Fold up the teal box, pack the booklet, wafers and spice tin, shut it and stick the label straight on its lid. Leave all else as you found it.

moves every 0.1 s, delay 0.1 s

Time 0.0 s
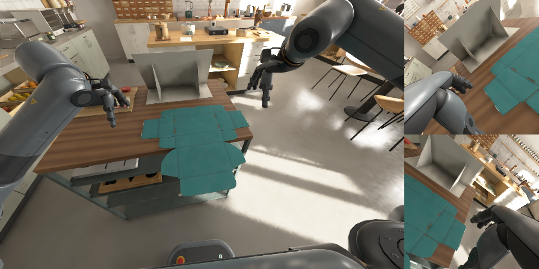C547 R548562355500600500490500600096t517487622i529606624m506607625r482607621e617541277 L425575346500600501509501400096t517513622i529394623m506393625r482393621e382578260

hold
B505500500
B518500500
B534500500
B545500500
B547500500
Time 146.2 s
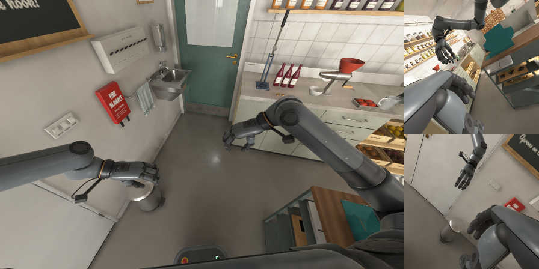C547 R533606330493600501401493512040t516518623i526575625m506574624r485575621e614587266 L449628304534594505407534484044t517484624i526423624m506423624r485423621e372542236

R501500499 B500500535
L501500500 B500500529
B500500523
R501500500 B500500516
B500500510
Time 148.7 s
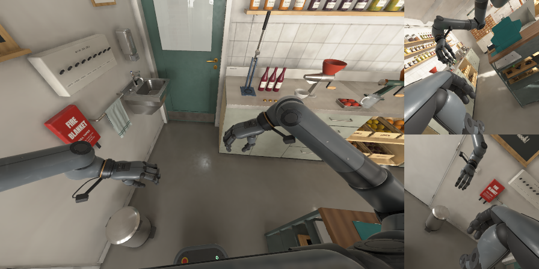C547 R534606330493600501401493512040t516518623i526575625m506574624r485575621e615587264 L449628305534594505407534484044t517484624i526423624m506423624r485423621e373542232

B570496440
B571496439
B572495438
B574495436
B574495437
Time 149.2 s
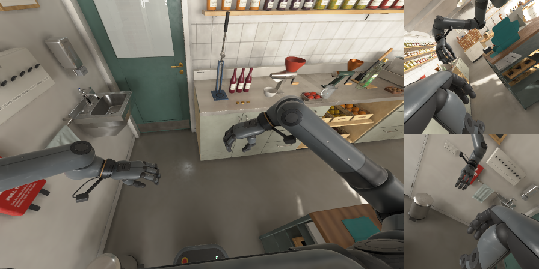C547 R534606330493600501401493512040t516518623i526575625m506574624r485575621e615587263 L449628304534594505407534484044t517484624i526423624m506423624r485423621e373542231

B575495438
B574495437
B574495438
B572495439
B571496440
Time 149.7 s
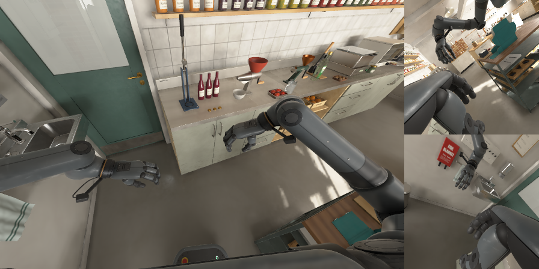C547 R534606330493600501401493512040t516518623i526575625m506574624r485575621e616587264 L450628304534594505407534484044t517484624i526423624m506423624r485423621e373542238

B569496442
B567496443
B564496445
B560496448
B557497452
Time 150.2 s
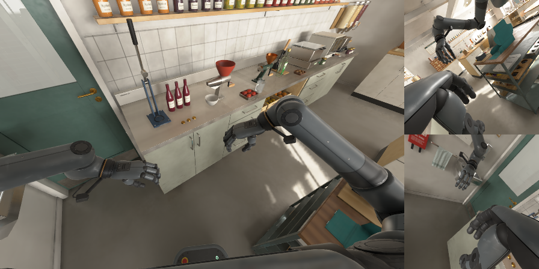C547 R534606330493600501401493512040t516518623i526575625m506574624r485575621e616587263 L449628304534594505407534484044t517484624i526423624m506423624r485423621e373542238

B553497456
B550497460
B545498463
B541498468
B535498473
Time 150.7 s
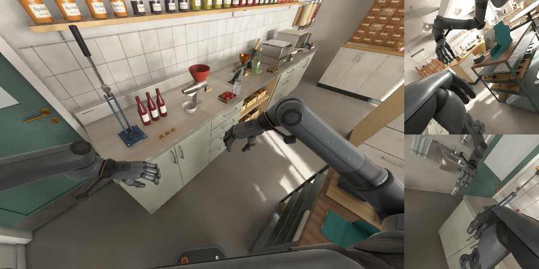C547 R534606330493600501401493512040t516518623i526575625m506574624r485575621e615587263 L449628304534594505407534484044t517484624i526423624m506423624r485423621e373542237

R499499498 B530499477
L500499497 B525499483
B520499488
B515499491
B509500495
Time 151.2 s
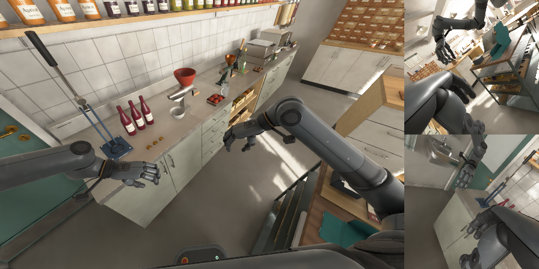C547 R533606330493600501401493512040t516518623i526575625m506574624r485575621e615587263 L449628304534594505407534484044t517484624i526423624m506423624r485423621e373542237

hold
hold
hold
hold
hold
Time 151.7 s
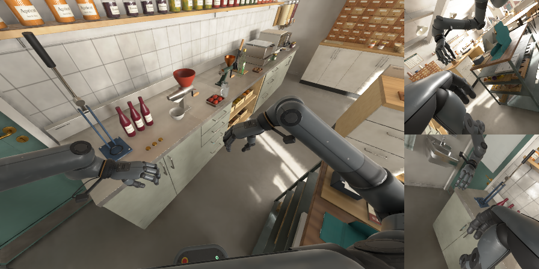C547 R534606330493600501401493512040t516518623i526575625m506574624r485575621e615587265 L449628304534594505407534484044t517484624i526423624m506423624r485423621e373542239

hold
hold
hold
hold
hold
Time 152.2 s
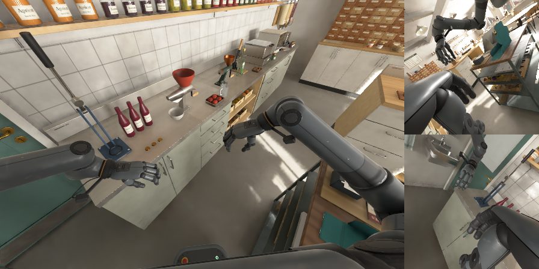C547 R534606330493600501401493512040t516518623i526575625m506574624r485575621e615587264 L449628304534594505407534484044t517484624i526423624m506423624r485423621e373542238

B501500499
B506500492
B516500479
R501501502 B529499464
L502501505 B540498452
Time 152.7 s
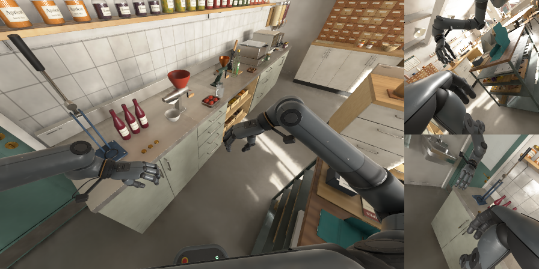C547 R534606330493600502401493511040t516518623i526575625m506574624r485575621e616587267 L449627305534594506407534484044t517484624i526423624m506423624r485423621e373542240

R502503507 L502502507 B548498443
R502502505 B554497436
B557497431
B556497428
B554497431
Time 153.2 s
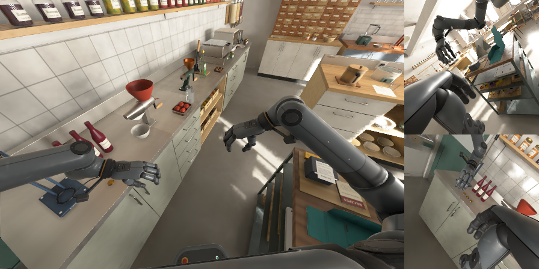C547 R534606329493600501401493512040t516518623i526575625m506574624r485575621e615587264 L450628304534594505407534484044t517484624i526423624m506423624r485423621e373542231

B549497437
B542498446
B532499459
B521499474
R499498495 B510500488
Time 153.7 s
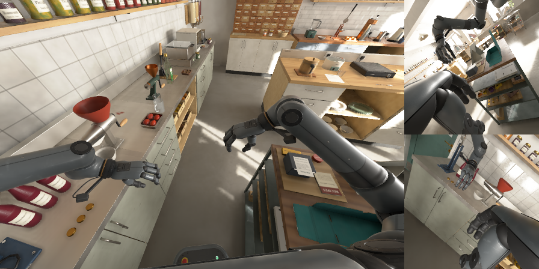C547 R534606329493600501401493512040t516518623i526575625m506574624r485575621e615587262 L449628304534594504407534484044t517484624i526423624m506423624r485423621e372542236

R498498495 L498498494 B506500495
B513500492
B525499484
L501502506 B536499478
R502504510 L502503510 B545499477
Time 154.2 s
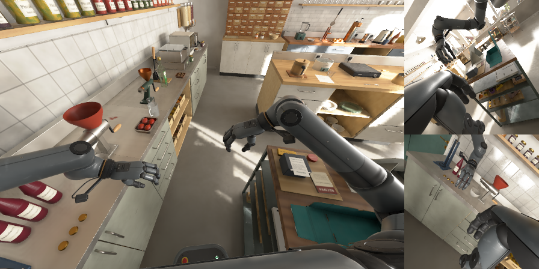C547 R534606330493600502401493512040t516518623i526575625m506574624r485575621e615587267 L449627305534594506407534484044t517484624i526423624m506423624r485423621e373542240

B553499475
B560498470
B563498466
B565498466
B566498466
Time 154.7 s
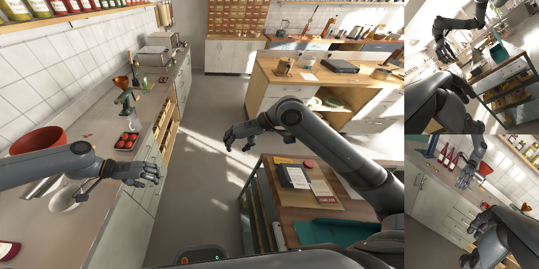C547 R534606330493600501401493512040t516518623i526575625m506574624r485575621e615587263 L449628304534594505407534484044t517484624i526423624m506423624r485423621e373542233

B565498466
B561498467
B556498471
B549499475
B540499480
